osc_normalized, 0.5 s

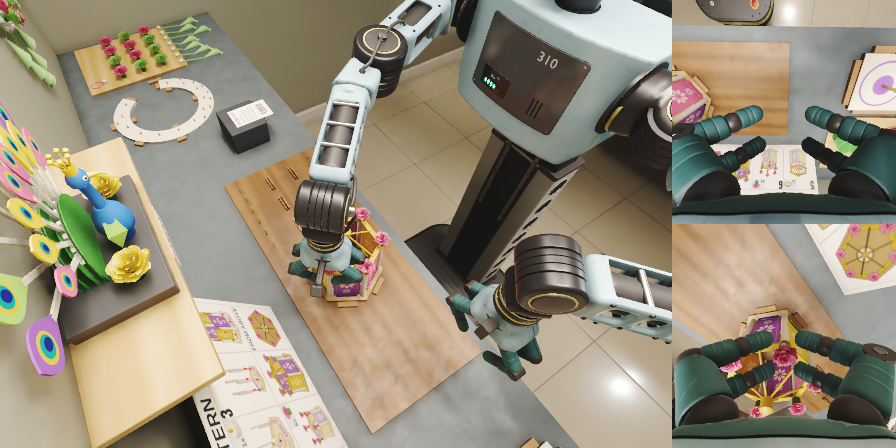R 559 52 159, -2 -1 -100, 76 -65 -1, 18, tips 19 -17 109, 19 17 109, -19 17 109, -19 -17 109. L 425 294 210, 1 0 -100, 0 100 0, 36, tips 19 26 110, 19 -26 111, -19 -26 110, -19 26 110. Base. Camera 709 322 789, -30 -47 -83, -85 53 0

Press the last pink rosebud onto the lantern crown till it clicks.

[-0.006, -0.001, -0.022, 0.010, -0.024, -0.001, 1.00, 0.000, 0.049, 0.000, 0.000, -0.045, 0.000, 0.000, -0.045, 0.000, 0.000, 0.045, 0.000, 0.000, 0.000, 0.000, 0.000, 0.000, 0.000, 0.35, 0.000, 0.000, 0.000, 0.000, 0.000, 0.000, 0.000, 0.000, 0.000, 0.000, 0.000, 0.000, 0.000, 0.000, 0.000]
